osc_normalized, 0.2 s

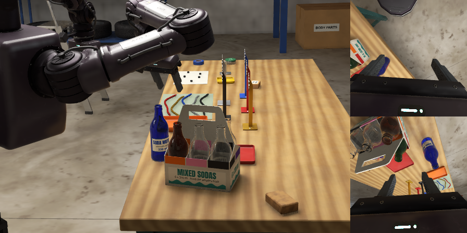R 530 -94 294, 45 8 -89, -18 98 0, 60. L 424 176 304, 0 0 -100, 0 100 0, 110. Camera -697 -1305 773, 68 66 -32, 69 -72 -3

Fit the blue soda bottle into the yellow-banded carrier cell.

[0.114, 0.267, -0.027, -0.034, 0.128, 0.047, -0.09, 0.001, 0.006, -0.001, 0.000, 0.000, 0.000, -1.00]
